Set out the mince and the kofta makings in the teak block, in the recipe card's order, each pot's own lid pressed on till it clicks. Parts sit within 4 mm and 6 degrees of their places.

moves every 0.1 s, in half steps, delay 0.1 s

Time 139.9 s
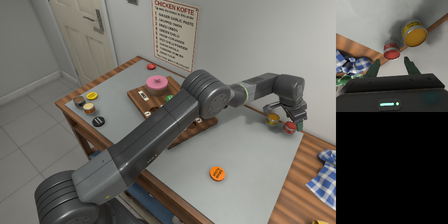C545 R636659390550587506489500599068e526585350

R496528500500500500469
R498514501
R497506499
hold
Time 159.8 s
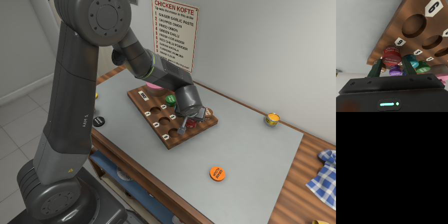C545 R527656395515587547405500531055e469529342

hold
R497504499
R497510499502500499514
R497508499
hold
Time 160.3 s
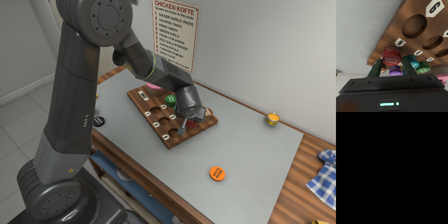C545 R527658395515587548405500531060e470530342

hold
hold
hold
R497480499
R491458500
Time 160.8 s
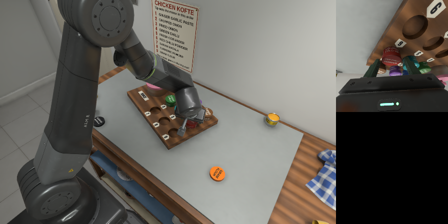C545 R527657395515587548405500531069e469529342

R469438505498498501500
R442436513494496501500
R416456522494492501500
R400482527494492501500
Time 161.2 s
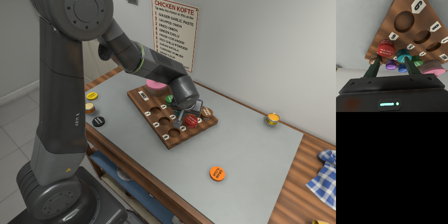C545 R516645397514588545404500528069e457523337

R396498526493490503500
R393502525493490503500
R393504525493490503500
R391504524492490501500
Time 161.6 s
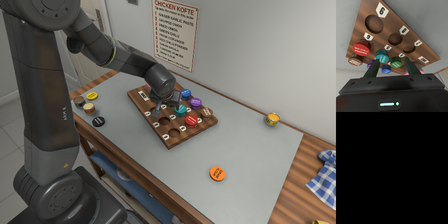C545 R497645403510590542403500523069e446520338

R393504525492490501500
R393504525495490502500
R393506525495490502500
R393506525492490501500
